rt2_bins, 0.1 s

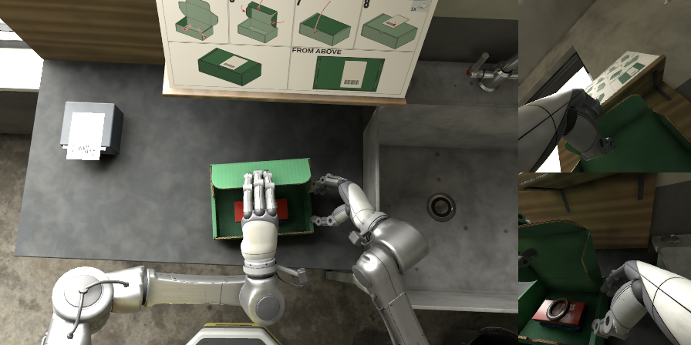R 634 -217 84, -4 67 -74, 99 -5 -10, 52, tips 13 17 134, 24 85 135, 6 85 135, -11 85 131. L 657 -95 210, 93 7 -36, -36 -3 -93, 30, tips 15 -30 134, 24 -76 134, 7 -77 135, -11 -77 131. Base. Camera 500 -84 1079, 20 0 -98, 1 -100 1

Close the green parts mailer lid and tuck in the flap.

0 128 128 128 128 128 128 165 128 128 128 128 128 128 128 128 128 128 128 128 125 128 134 126 143 127 140 128 129 128 128 130 128 129 131 128 128 128 128 128 128 128
